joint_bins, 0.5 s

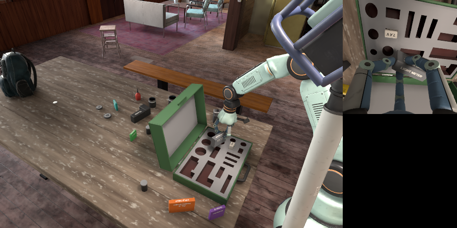R joints -17 25 107 -1 40 -92, 439 147 147, 0 3 -100, -33 94 3, 25, tips 0 -19 145, 19 11 145, -18 10 146. Torso joints 275. Base. Camera -299 671 921, 76 -25 -60, -30 -95 1

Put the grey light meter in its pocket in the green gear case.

117 144 125 118 118 78 19 128 128 128 127 128 128 128 129 127 128 128 128 128
